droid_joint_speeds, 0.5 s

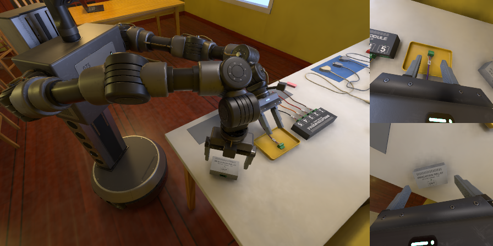R joints 110 -4 -139 37 -77 50 -146, 682 -176 67, 0 -3 -100, 100 6 -1, 110. L joints 85 2 -60 33 -53 -12 -116, 823 16 62, 57 -49 -66, -65 -76 0, 48. Torso joints 546. Camera 680 -495 556, -26 64 -72, 94 33 -5

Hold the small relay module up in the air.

[-0.03, 0.04, 0.07, 0.03, 0.01, -0.08, 0.01, 0.00, 0.01, -0.07, -0.03, -0.17, 0.05, 0.07, -0.07, 0.56, 0.000]
